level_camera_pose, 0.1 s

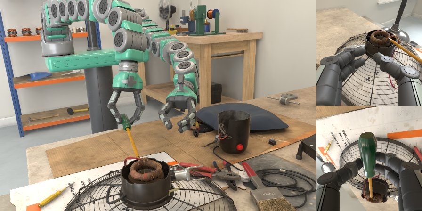R -115 283 805, -11 96 -27, 94 18 28, 17, tips 0 -18 145, 12 16 147, -12 16 145. L 33 268 703, -23 38 -90, -97 0 25, 14, tips 0 16 145, 12 -15 147, -12 -15 147. Camera 464, -1 29 96, 100 5 0
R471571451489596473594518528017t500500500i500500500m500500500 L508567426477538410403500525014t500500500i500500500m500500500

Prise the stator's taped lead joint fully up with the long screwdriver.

R471568450502598483596503527002t500524488i500476488m500484494
